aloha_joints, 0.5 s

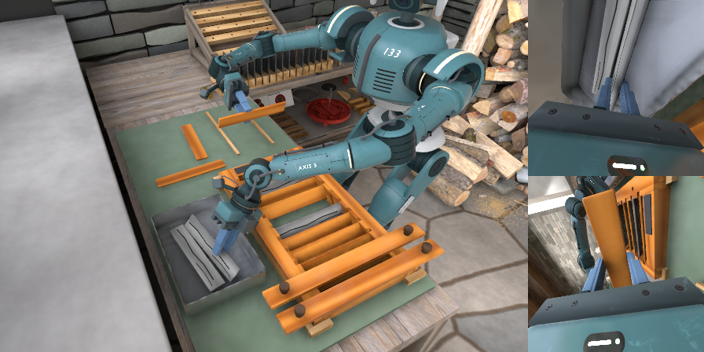R joints 66 48 -65 90 -42 57 -160, 504 -84 979, 0 95 -30, 0 -30 -95, 39. L joints 89 23 -106 50 73 -52 -39, 729 245 846, 55 13 -82, -80 -17 -57, 16. Torso joints 322. Base. Camera 883 771 1544, -34 -67 -66, -89 46 0
[1.547, 0.397, -1.854, 0.876, 1.266, -0.902, -0.679, 0.15, 1.149, 0.839, -1.134, 1.565, -0.726, 1.002, -2.791, 0.35, 0.322, 0.000, 0.000, 0.000]

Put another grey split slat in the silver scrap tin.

[1.563, 0.416, -1.853, 0.916, 1.259, -0.917, -0.662, 0.27, 1.148, 0.827, -1.138, 1.565, -0.734, 0.991, -2.787, 0.26, 0.322, 0.000, 0.000, 0.000]
